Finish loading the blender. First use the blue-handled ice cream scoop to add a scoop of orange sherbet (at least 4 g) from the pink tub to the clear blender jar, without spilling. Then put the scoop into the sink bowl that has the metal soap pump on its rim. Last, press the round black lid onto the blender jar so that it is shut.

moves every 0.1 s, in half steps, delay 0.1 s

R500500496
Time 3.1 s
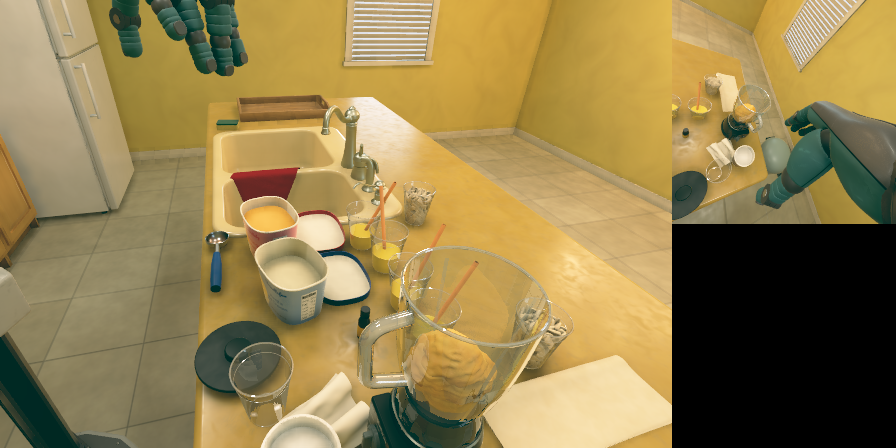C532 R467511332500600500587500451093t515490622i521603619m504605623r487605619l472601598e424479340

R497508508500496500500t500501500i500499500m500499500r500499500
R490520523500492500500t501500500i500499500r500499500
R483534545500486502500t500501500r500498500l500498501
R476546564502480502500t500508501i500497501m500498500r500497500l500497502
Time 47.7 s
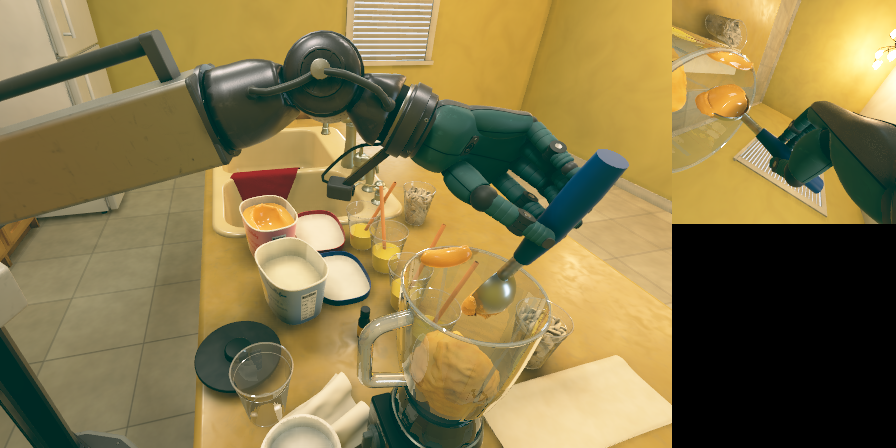C532 R545542317556535425577511562017t515529622i521561622m504560623r488557620l473556607e473526335

R522498507498498506500
R525496512497498508500
R521492509497498508500
R514484505
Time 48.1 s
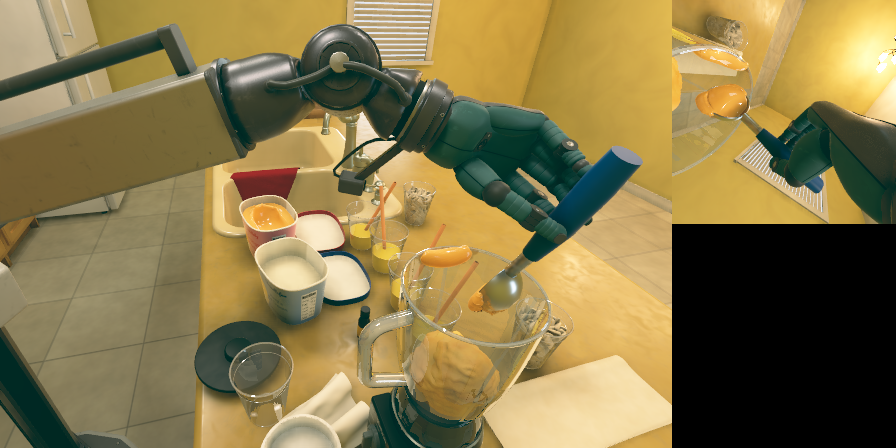C532 R549541319555536425576514563017t515529622i521561622m504560623r488557620l473556607e478524337

R506480500
R502480498
R502480500
R504482502
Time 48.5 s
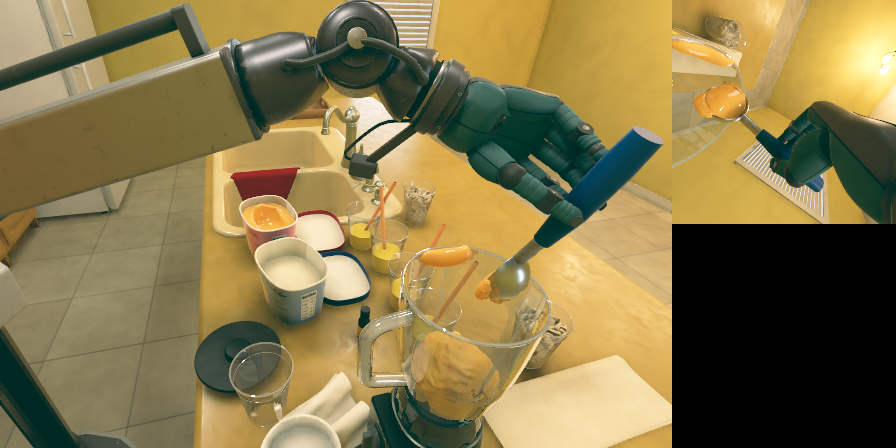C532 R551538320555536425576516563017t515529622i521561622m504560623r488558620l473556607e480520337

R508482503
R510484503
R512486505
R514488507
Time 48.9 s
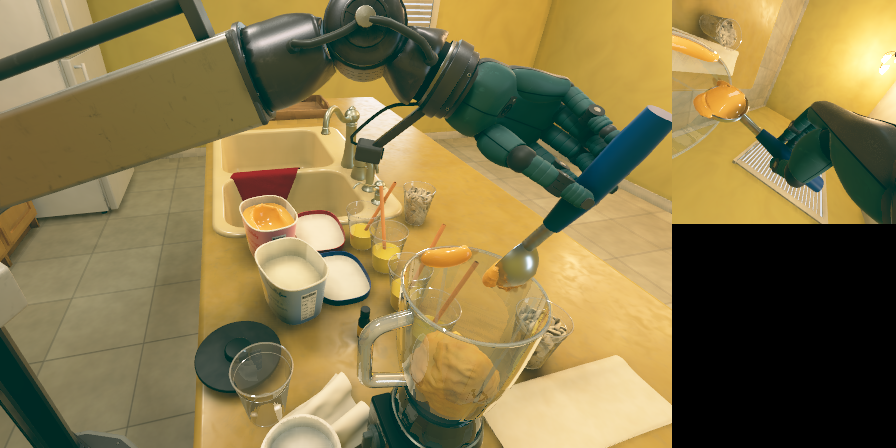C532 R553534321555536425576516563017t515529622i521561622m504560623r488558620l473556607e482517338

R514488507
R512486505
R508482503
R498476496
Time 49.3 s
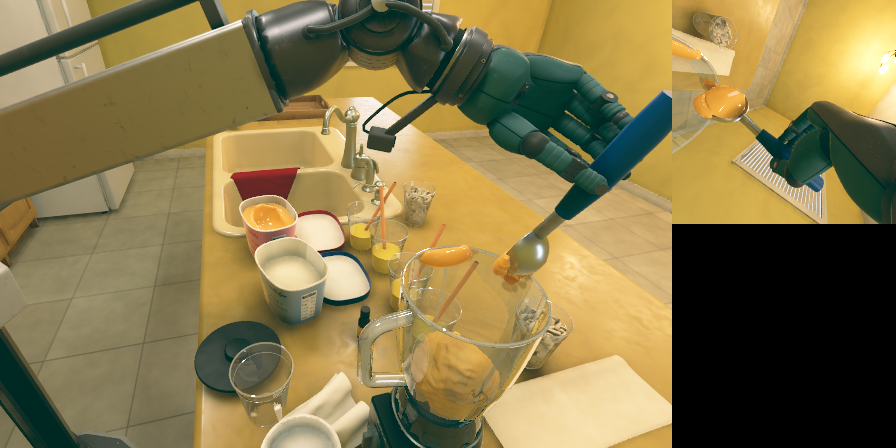C532 R556532323555537425576516563017t515529622i521561622m504560623r488558620l473556607e485515340

R485474489
R466484476
R450498465
R448514462
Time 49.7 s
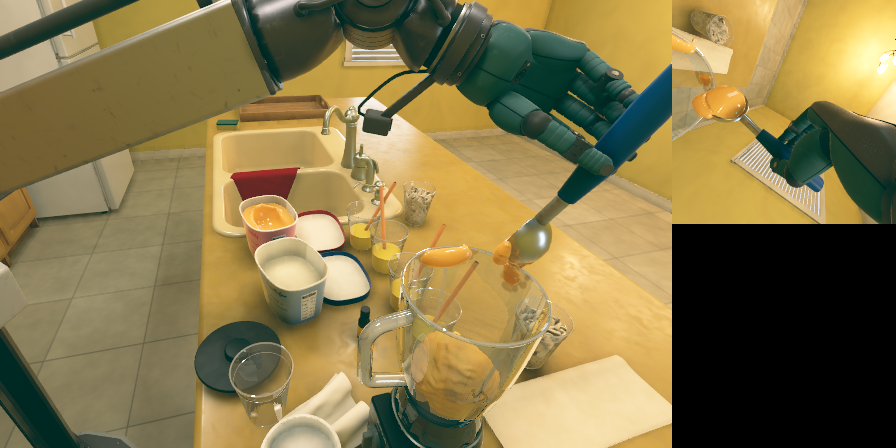C532 R552528321555536425576516563017t515529622i521561622m504560623r488558620l473556607e482511338

R452528465
R460540469t501533485r501490496l499499500
R468544474
R475540480
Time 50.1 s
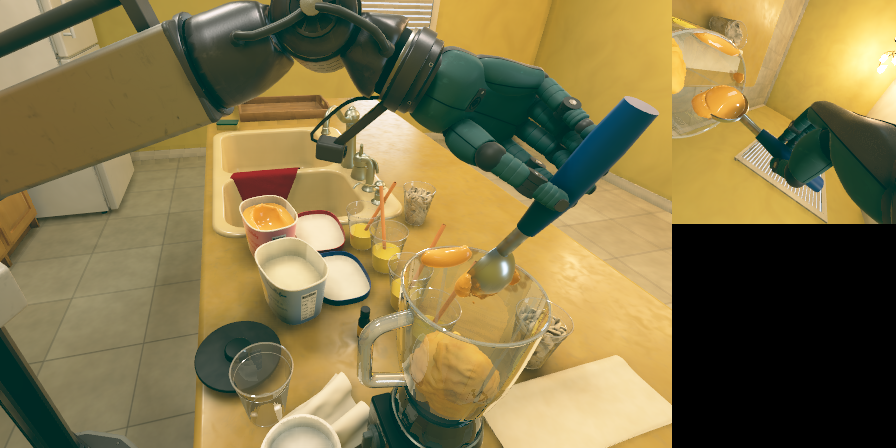C532 R542533314555536425576516563017t515529622i521561622m504560623r488558620l473556607e472517332

R481532483l500501500
R489516489
hold
hold
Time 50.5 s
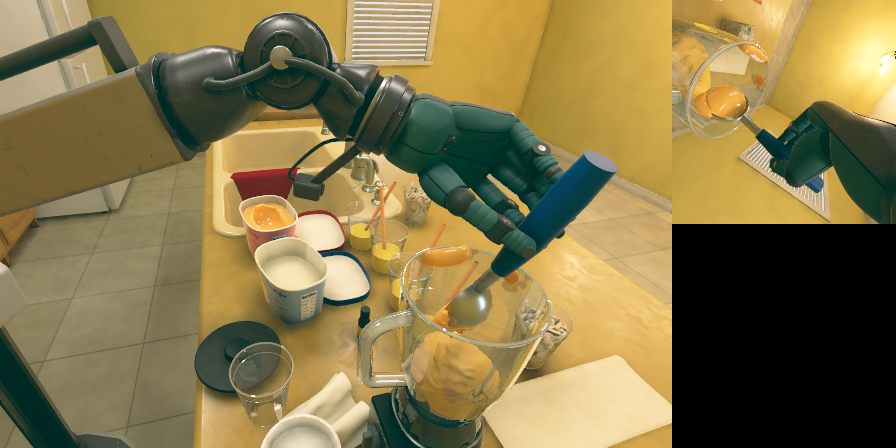C532 R538540311555536425576516563017t515529622i521561622m504560623r488558620l473556607e467523330

hold
hold
hold
hold
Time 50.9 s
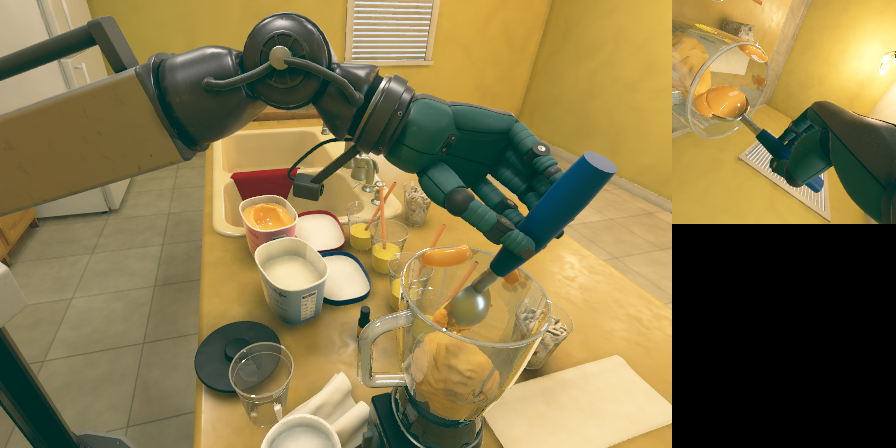C532 R538540311555536425576516563017t515529622i521561622m504560623r488558620l473557607e467523330

hold
hold
hold
hold
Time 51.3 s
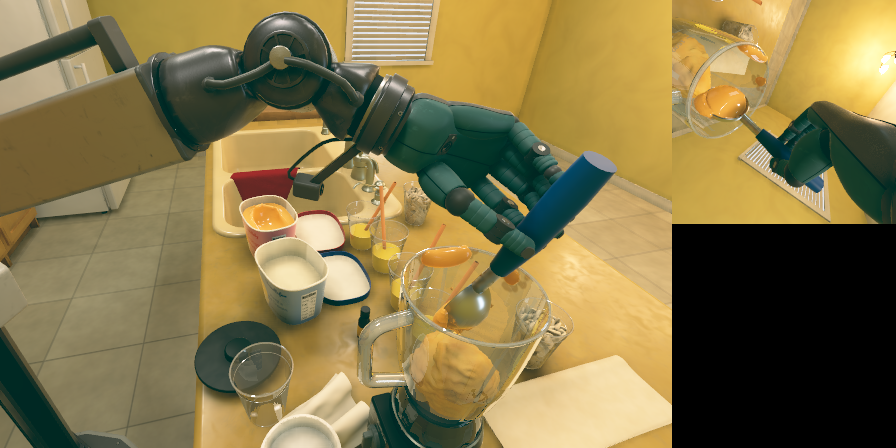C532 R538540311555536425576516563017t515529622i521561622m504560623r488558620l473557607e467523330

hold
hold
hold
hold
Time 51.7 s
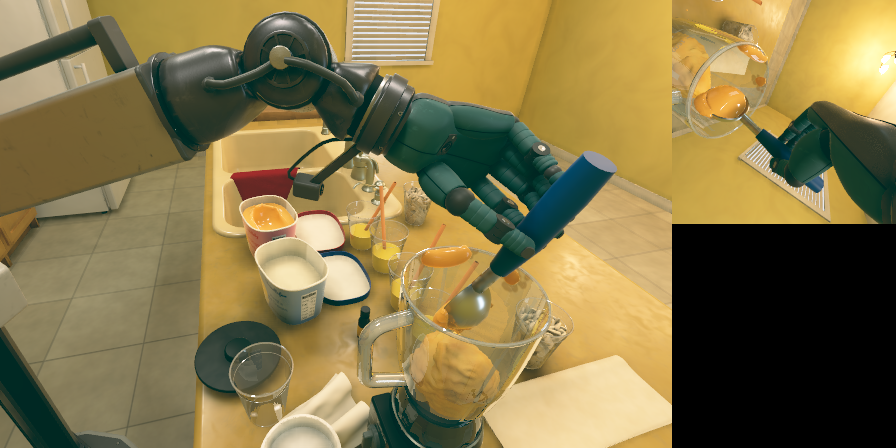C532 R538540311555536425576516563017t515529622i521561622m504560623r488558620l473557607e467523330

hold
hold
hold
hold
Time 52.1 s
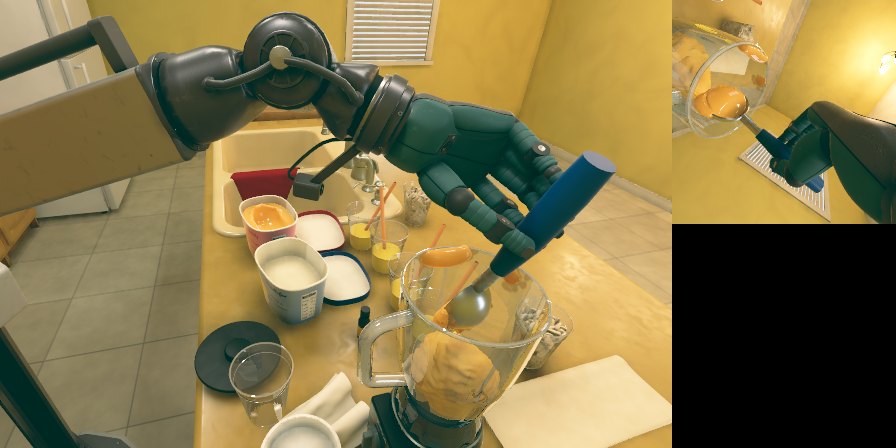C532 R538540311555536425576516563017t515529622i521561622m504560623r488558620l473557607e467523330

hold
hold
hold
hold
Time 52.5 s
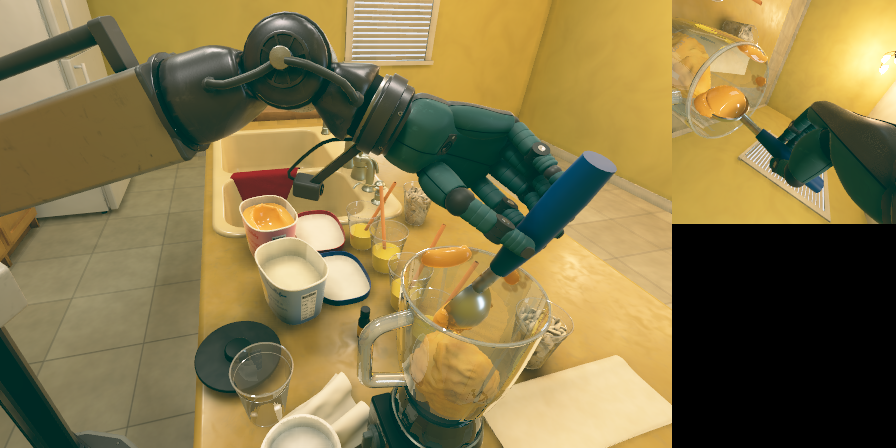C532 R538540311555536425576516563017t515529622i521561622m504560623r488558620l473557607e467523330

hold
hold
hold
hold
